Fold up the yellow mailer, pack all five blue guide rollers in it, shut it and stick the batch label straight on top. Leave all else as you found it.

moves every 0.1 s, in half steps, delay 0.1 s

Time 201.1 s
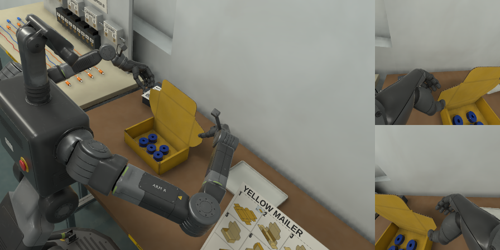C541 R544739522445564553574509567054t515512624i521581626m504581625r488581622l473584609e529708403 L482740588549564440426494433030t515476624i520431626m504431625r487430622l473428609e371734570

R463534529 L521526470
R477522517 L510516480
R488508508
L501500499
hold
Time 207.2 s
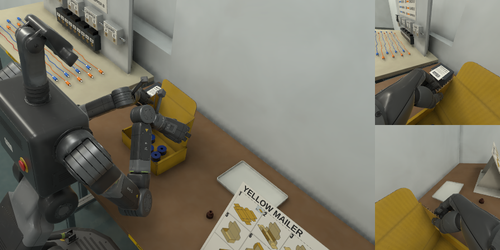C541 R522744528533569564588502452000t517542624i521556627m503552624r487548620l473549609e483758447 L486744568567569527539499408000t517458623i520444625m502447625r488453621l473449609e400755540

R500502500500484503500t500513495i499490497m501497499 L501502499496516499500t499488495i500508497m501504498r500501500
R505502494500476503500t500499500i500501500m500501500r500501500 L496502504496524499500t499500500i498500500m500499500r500499500
R512502489502468504500t500499500l500501500 L491500510497532497500t498501500i496498500m499498500l500499500
R522504485502458504500t500499500i500501500m499502500r500502500l500503500 L489500522497542497500t498501500i499498500m499498500r500498500l500497500
R529502483503452503500t500498500i500502500m500503500r500503500l500504500e543494418 L488502529497550497500t499502500i499498500m500497500r500497500l500496500
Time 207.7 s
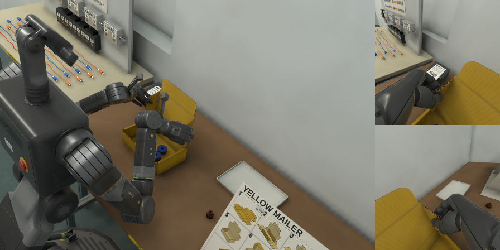C541 R524744526520569569595504468001t517539624i521558627m504554624r487549620l473550609e485758440 L485744569571569514523496403001t518460624i521442626m502446625r488451621l473449609e393755543

R529500486503452503500t500496500i500505500m500505500r500505500l500505500e546486424 L490502529499548499500t499504500i499496500m500495500r500495500l500494500
R523498489503458503500t499489500i500510499m500510501r500517502l499514500e540482437 L494498524499542499500t499511500i500491500m501489501r500486500l501489500
R518494489501464501500t499485500i500512498m500514500r500516500l499519500 L494494519497536497500t498516500i501487499m501486500r500477500l500483500
R515490486501468501500t499482500i500515498m500517500r500517500l500520500 L490490515497534497500t499519500i501484499m501486500r500479500l499483501
R519480479503454503500t499481500i500516499m501518500r500515500l500520500 L481482521496546499500t499519500i501483500m501485500r500482500l499483501
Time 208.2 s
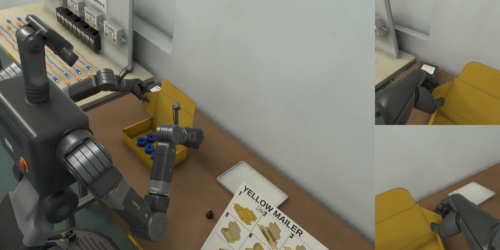C541 R529744523491568573600506506026t516527624i521569626m503567625r487566621l472568610e496755423 L483744574572568484484494401026t516473624i520430625m503433625r487432621l473433609e376751554

R525474474504438504500t499485500i500513500m501515501r500517501l500516500 L476474530496562496500t500515500m501485500r500487500l499484500
R530482484510432506500l500510499 L489480533491568492500m501489500l500489499
R534494501516432512500 L506494532487568488500t500504500l500494499
R538502512518432516500 L518502534484566485500
R536504516516434515500 L522504536484564485500
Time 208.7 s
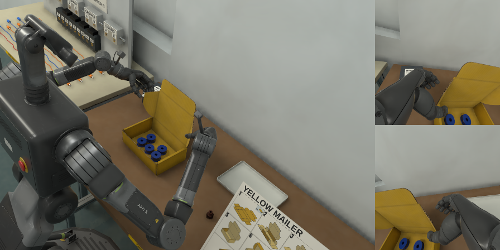C541 R534740520449560561581510558060t515509624i521584625m504584626r487585622l472587609e509744411 L480741580556561443434490425060t515491624i521416625m504416625r487416621l472414609e365737566

R534504516516436515500 L522504530484564485500
R528504517515440513500 L520502523485562487500
R515500510512458508500 L513498512491542489500
L506496502497518495500
hold
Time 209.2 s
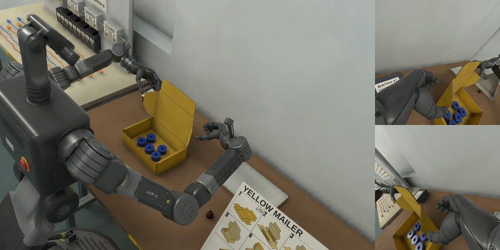C541 R540741524419547535543508590060t515509624i521584625m504585626r487585622l472587609e518735428 L484741586528547416407492465060t515491624i521416625m504415625r487415621l472413609e386732571

hold
R499498499500500500500 L496498499500500500500
L500500500
R497500503 L501500499
R485500505497502503500 L505502491497502503500
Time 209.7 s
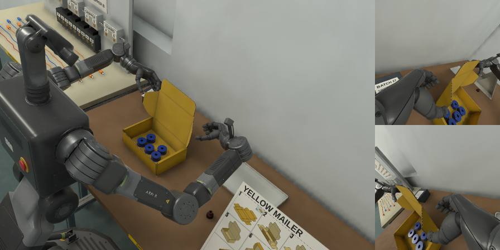C541 R540741523419547535543507590060t515509624i521584625m504585626r487585622l472587609e518735428 L483741586527547416406493466060t515491624i521416625m504415625r487415621l472413609e387731571

R474502511495504506500 L507502483496502504500
R471502520 L515500474496502504500
R470498527 L522498469
R466496532 L526496464
R464496532 L526496462
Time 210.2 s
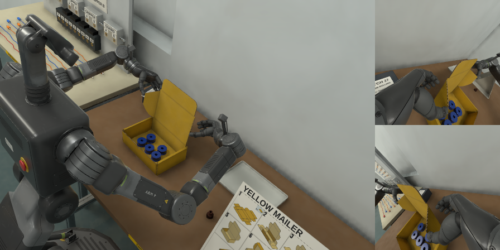C541 R534741528418546535544511589061t515508624i521584625m504585626r487585622l472587609e516737429 L488741580525546414406489467062t515492624i521416625m504415625r487415621l472413609e389732570

R462494531t501502500 L523496459t500498500
R465494530 L523494462
R472496531 L525496466
R480496528 L523496475t501497501
R490496515t502502501 L515496486
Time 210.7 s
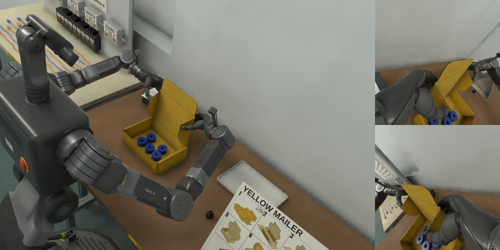C541 R525741536418546535544511589061t514508624i521584625m504585626r487585622l472587609e514739433 L494741571524546414406489467061t514492624i521416625m504415625r487415621l472413609e392734568

hold
Rt503503500 Lt502497500
R497498500 L497498497
Rt502500500i500499500m500499500r500499500l500498500 Lt502501500i500501500m500501501r500501500l500501500
R499498501t501498500i500495500m500495500r500495500l500494500 L500498500t501503500i500505500m500505501r500505500l500505500
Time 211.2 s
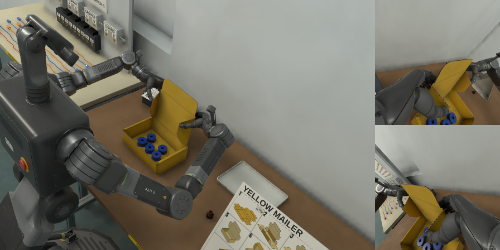C541 R525741538418546535544511589059t515510624i521584625m504585626r487585622l472587609e514739435 L496741570525546414406489467059t514490625i521416625m504415625r487415621l472413609e394734568

R500496503l500494500 L503498500m500505500
R502496504i500495500m500495500r500495500l500494500 L503498500i500505500m500505500r500505500l500504500
R502498504i500495500m500495500r500495500l500494500 L503498500t501501500i500505500m500506500r500505500l500504500
R500498503t501501500i500495500m500495500r500495500l500494500 L503498500i500505500m500505500r500505500l500505500
R500498503500498500500i500495500m500495500r500495500l500494500 L503498500i500505500m500505500r500505500
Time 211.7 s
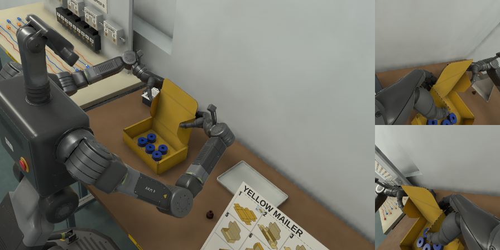C541 R525741539418546535544511589055t514507624i521577625m504577626r487577622l473577609e514738436 L496741571525546414406489467056t514495625i521423626m504423626r487423621l473420609e395734568

R502498504i500495500m500495500r500495500l500494500 L501498501t501500500i500505500m500506500r500505500l500505500
R502498504i500495500m500494500r500494500l500495500 L503498503500498500500i500505500r500505500l500505500
R500498503i500501500m500494500r500494500l500495500 Li500506500m500506500r500505500l500505500
Rm500494500r500494500l500495500 Li500506500m500506500r500505500l500505500
Rm500494500r500494500l500495500 Li500501500m500506500r500505500l500505500
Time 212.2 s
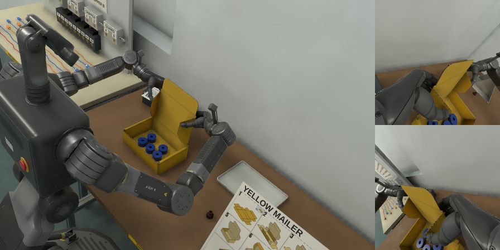C541 R526741540418546534543511589050t514505624i521573625m504569626r487569622l473569609e514738438 L497741572525545415406489467051t514497624i521430626m504432626r487431621l473428609e395733568

Rt501506500i500498500m500499499r500497500l500499500 Lt501498500m500506499r500505500l500505500
Rt501512500i500495499m500499499 Lt501497500i500503499m500501499r500505500l500505500
R499498499t501512500i500495499m500499499r500499500l500501500 Lt501490501i500507499m500502499r500505500l500506500
Ri500495500m500496499r500498500l500498500 Lt501489500r500504500
Rt501507500i500494500m500494499r500497500l500497500 Lm500503499l500503500
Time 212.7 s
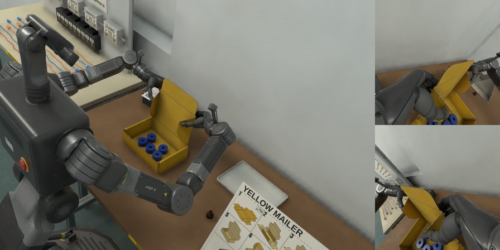C541 R526741540418546534544511589041t515512624i521570625m504567625r487564622l473567609e514738438 L497741572525546415406489467046t514495625i521433626m504436625r487439621l473436609e395733568

Rt500507500m500494499r500497500l500496500 Lt501492500i500506499m500503500r500503500l500503500
Rt500507499i500494499m500494499r500496500l500496500 L497496497t501492500i499509499m500505500r500505500l500505500
Rt500508499i499494499m500494499r500496500 Lt501492500m500505500r500505500l500505500
Rt501508499m500494499l500497500 L499496499t501491499i500509498m500506499r500505500l500505500
Ri500496499r500497500l500497500 Lt501491499i500509498m500506499r500505500l500505500
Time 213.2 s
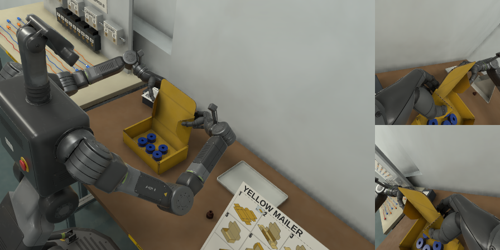C541 R526741540418546534544511589031t514517624i521564625m504561625r487559622l473561609e514738438 L497741571525546415406489467033t514488624i521438626m504441625r487445622l473443609e395733568

Rt501507500m500495499 Lt501491499m500506499r500504500l500504500
Rt501507500i500497500r500498500l500498500 Lt500492500i500508499r500504500l500503500
Rt500507499i500497500m500495499r500498500l500498500 Lt500491500i500507499m500504500r500503500l500503500
Rt500509499i500495500m500494499r500497500l500497500 Lt500489499i500508498m500505499r500503500l500503500
Rt500511498i500494499m500493498l500497500 Lt500487498i499510498m500507499r500503500l500503500
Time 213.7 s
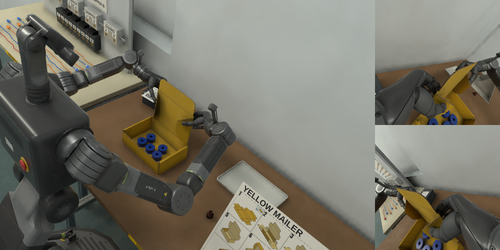C541 R526741540418546534544511589025t514520624i521561625m504558625r487556622l473557609e514738438 L497741572525546415406489467023t515483625i521444626m504446625r487450622l473449609e395733568

Rt501512499i500494499m500493498r500497500 Lt500486498i499511498m501507499
Rt501512498i500493498m500493497r500497499l500497500 Lt500486498i499511497m501507498
Rt501512498i499493499m500492498r500497500 Lt501486497i499511496m501508497
Rt501512497i499492498m501492497r500497500l500497500 Lt500486497i499512496
Rt500513497i499492498m501492497r500497500l500497500 Lt500487497i499511496m500505498
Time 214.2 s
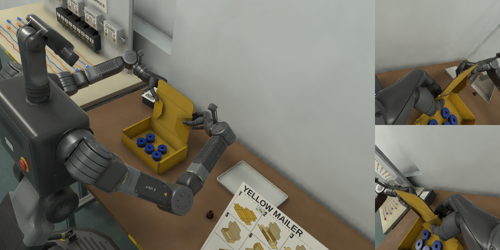C541 R526741540418546535544511589012t515527624i521555625m504553625r487551622l472553609e514738438 L497741571525546415406489466004t515472623i521452625m505454624r487453622l473451609e395733568

Rt500514497i500492498m501491497r500496500l500497500 Lt500486497i499511496m500505498
Rt500513496i500492497l500497500 Lt500485496
Rt500513496i500491497m500492497 Lt500482495i498511495
Rt500515496i499491497m500491497 Lt500481495m501505497
Rt500516495i499490497 Lt501480494i499512494
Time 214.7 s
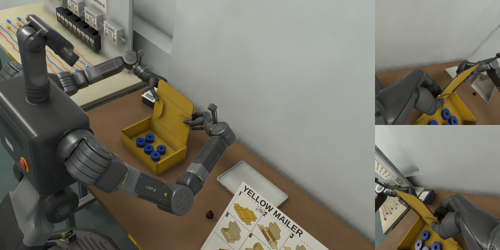C541 R526741540418546535544511589002t515532623i521551624m504548625r487547622l472549609e514738438 L497741571525545415406489466003t515471624i519453625m504455625r487453622l473451609e395734568

Rt500519494i499489496m501491496 Lt501480494i502513494m501507496
Rt500522493i499488496 Lt501479493
R500498497t501523492i499488495m502491495 L497498500t500478493m499508495
R500502497t501525491i498487494 L497500497t500475491i501513494m497506496
R500504497t500525490m503491495 L497504497t500474491
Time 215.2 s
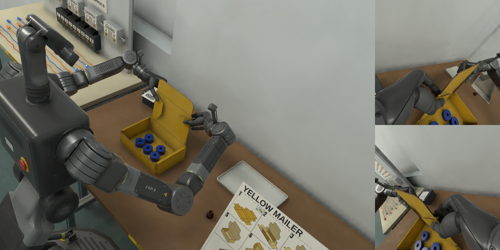C541 R526741540418546535544511589001t515532624i522549625m502547625r487547622l472549609e514738438 L497741571526546415407489466003t515472624i518454624m507454625r487453622l473451609e395734568

R497506497t500527490i498486494m503491495 L497506497t500474490i500515493m499507496
Rt500527489i502486494 L499506499t500474490i499518491
R499508499t500528488i500485493m503490494 L500506497t499473490
Rt499529487 Lt498471489i497518491
Rt499530487i500484492m503490494 L498504496t498470488
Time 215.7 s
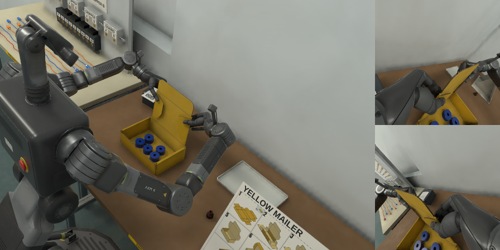C541 R526741540418546535544510589001t516532624i521549625m503546625r487547622l472549609e514738438 L497742572526546415407489466002t517471624i521453624m506455624r487453622l473451609e395734567

Rt498532486 Lt498469487i497519490
hold
R499498499500500500500t498534485i498483492m502490494 Lt498467486i497520489m499507496
hold
Rt498535483i498482490m502489493 Lt498466484i497521488m500508495
Li497522488m502509495
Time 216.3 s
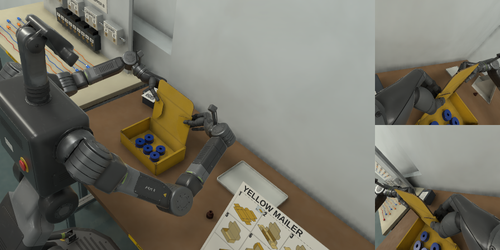C541 R526741540418546536545510589001t517532624i522549625m504547625r487547622l472549609e514738437 L497741572526545415407489466001t517470624i521453624m503456624r487453622l473451609e395734567

hold
Rt498521493i498490496m501494497
R497502497500498500500t500502500i500499500m500499500 Lt497466485m502509494
R494504498t500499500i500501500m500501500r500501500l500501500
R494502498t499499500i500501500m500501500r500502500l500502500
R494500498500498500500t499499499i500502500m500503500r500503500l500503500
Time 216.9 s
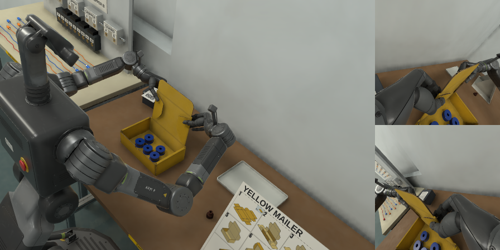C541 R526742540418546535544510589003t518530625i522550625m504547625r487547622l472549609e514738437 L497741572526546415407490466001t517471624i521454624m504456624r487453622l473451609e395734567

R496494496t499499499i500502500m500503500r500504500l500504500 Lt496466484i497522487m501508495
R494492495501498499500t499495499i501513500m500512500r500510500l499509500
R494488492t498491499i501518499m500522501r500522502l499518500
R509482487501498493500t498486499i499521498m500522500r500522500l499518501
R544474475499500486500t499482499i498519500m500519500l500517501
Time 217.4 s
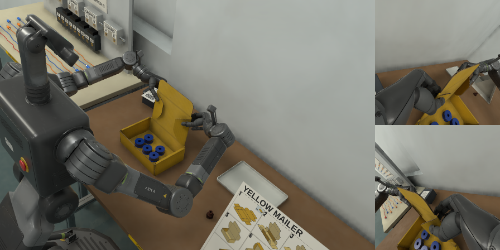C541 R525741538418546534543510590024t516522624i523562625m505560626r487559623l472560609e514738436 L497741572526546415407489466001t516470624i521453624m504455624r487453622l473451609e395734567

R570458482494504473500t499485499i499511500r500509499l500513500 Lt495466485i497523487
R570440509489508458500t500497501i500504501r500507499l501510499
R544426547487508446500t500505501
R505422579485510441500t501508501
R472424598487510443500t501507500
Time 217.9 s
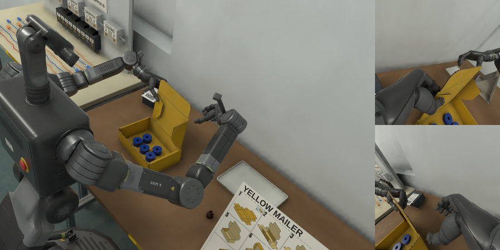C541 R539730540436569534548502588057t514507624i521579625m504579626r487579621l472581609e522726440 L497741571526546415407489466001t516470624i521453624m504455624r487453622l473451609e395734567

R455432602487510443500
R441448597488510447500 Lt495467485i497524486
R419474591490510451500t500501500
R403496582490508457500
R395506576492506464500
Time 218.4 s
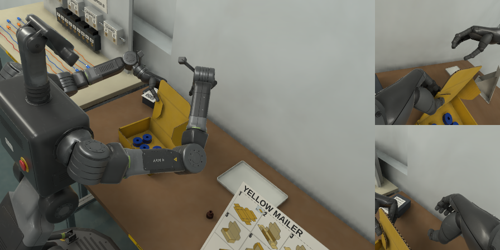C541 R529717564480594528553486584050t515514624i521579625m505579626r487580621l473582609e520712460 L497741571526545415406489466001t515470624i521453624m504455624r487453622l473451609e395734567

R407506554496504475500
R437500516498502487500
R462494482
R462494461e509508484
R456500456
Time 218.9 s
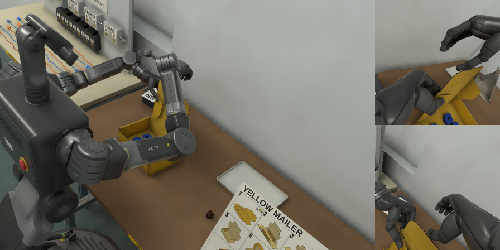C541 R509718573500597525552479583048t515515624i521579625m505579626r487580621l473582609e513711471 L497741571525545414406489466001t515470624i521454624m504455624r487453622l473451609e395734567

R455512460501500499500t500497500
R461526465503500497500t500494500
R470536471505500497500
R479542476505500497500t498491501
R485544484507498495500t499489501
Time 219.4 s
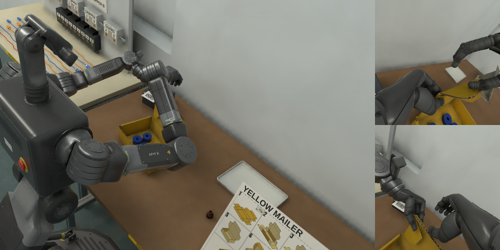C541 R500720564501596528552475582043t516521623i521579625m505579626r487580621l473582609e515717466 L497741571525545414406489467001t514471624i521455624m504455624r487453622l473451609e395734567

R491544489507498495500t498487501
R498542493507500495500t497487501
R501536499507500495500t496487501
R503528500504500496500t496487500
R504522498503500497500t496489500
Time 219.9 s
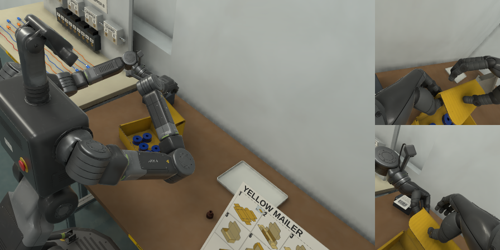C541 R497729562505594535550468580048t516516625i521579625m505579626r487580621l473582609e514725460 L497741571525545415406489466001t514471624i521455624m504455624r487453622l473451609e395734567

hold
Rt497496500
Rt498498500
Rt498500499
Rt498501499
Rt499503500
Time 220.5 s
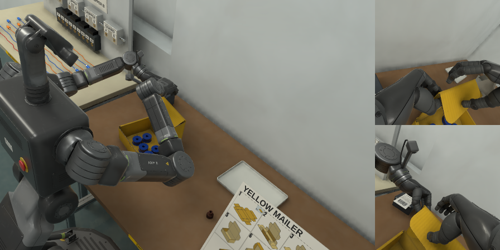C541 R498731562506593536550466580056t514508625i521579625m505579626r487580621l473582609e514726459 L497741571525545415406489466001t515471624i521455624m504455624r487453622l473451609e395734567

R501504499501502499500t499503500 L497506500503500500500
R493506493501516499500t499504500 L493506496504500496500
R481508486501530499500t499505500e480510520 L485504492508500488500
R469510478503526497500t500504500 L475502486513502479500
R464514471504512496500t501503500 L465502479521502470500
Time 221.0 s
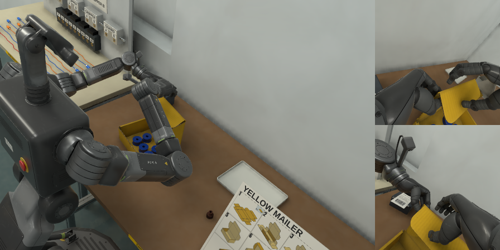C541 R496732561510593536558465574052t513512624i521579625m505579626r487580621l473582609e512727461 L496741571528547416406494466001t515471624i521454624m504455624r487453622l473451609e393735567

R460524464505502494500t502502500 L456506471526500462500
R458532460505500494500 L450510469529500456500
R456542459505500494500 L447516466530502451500
R456552459505500494500e487536470 L447522466532502449500
R462560461505500494500t499499500e488536465 L449530468534500447500
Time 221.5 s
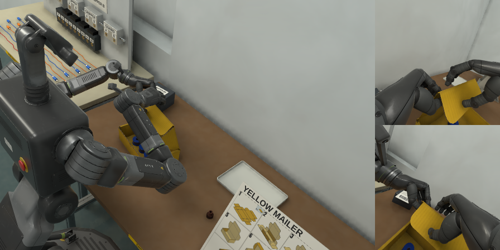C541 R486738551516590540560459569048t516516624i521579625m505579626r487580621l473582609e508735457 L486742564544553427411532469001t514470623i521454624m504455624r487453622l473451609e377746558

R468562466505500494500e485536463 L452534470534500447500
R474564472505500494500e484534464 L457536470532502449500
R480562477504500496500t498500501e485528468 L463536472530502454500
R489554485 L472534478525502460500
R492544491t497500500 L478528483522502466500
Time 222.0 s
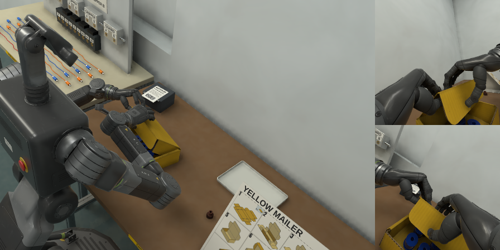C541 R477753543520587544558453567050t517514624i521579625m505579626r487580621l473582609e505744448 L475750557567548443435574485001t513470623i521454624m504455624r487453622l473451609e368760538

R495534493t497501500 L482526487518502471500
R495528493 L487522488516500476500
R495520493t497503500i499500500m499500500 L490520491513500479500
R494514492t499505499i499499500m499499499r500496500l500496500 L491516492513502482500
R494508495t500509499i500496500m500497499r500494500l500494500 L493514493510502485500
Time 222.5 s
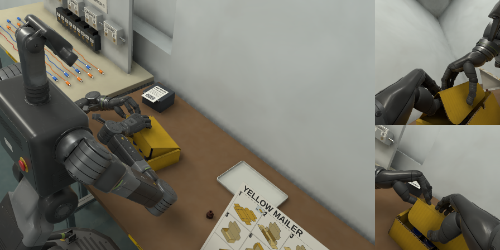C541 R475761542520587545558453566054t515511625i521580625m504580626r487580621l473582609e502747445 L471757554578538450455589498001t513471623i521454624m504455624r487453622l473451609e370764528

R496504496t501509499m500496499 L496510496508502491500
Ri500496500 L498506496
Rt500507499i500496499m500497500r500499500l500498500
Rm500497500l500498500 L500500497501500499500
Rt500507499m500497500l500498500
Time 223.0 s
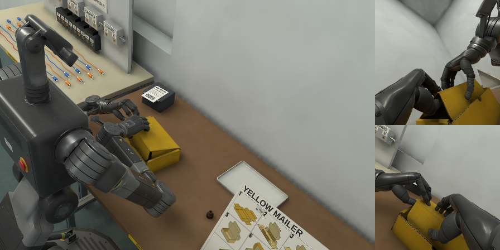C541 R474762541520587544558453566047t516515624i521577625m504578625r487574621l473576609e502748444 L470759554580535452462592503001t513471623i521454624m504455624r487453622l473451609e371764526

R501498499t500505500i500498500
Rt499503500i500500501m500498500 Lt498473490i498519489m501507496
Rt499502500 L500496497t498489497i499508496m500503498
Rt499502500 L500494497t500501500i500499500m500499500
Rt499501500 L499492499r500498500l500498500
